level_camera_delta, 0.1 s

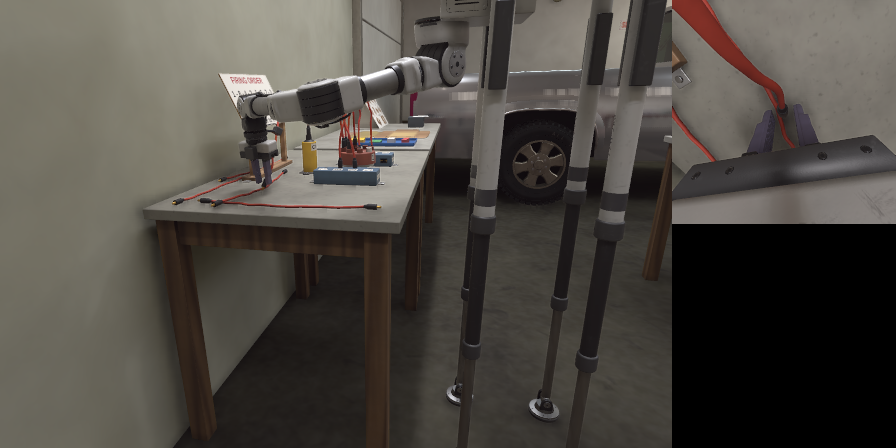R -231 268 1291, 6 99 12, 88 0 -48, 28. Base. Camera 1102, -1 31 95, 100 3 0

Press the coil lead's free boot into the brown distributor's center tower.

R501503502500500500500
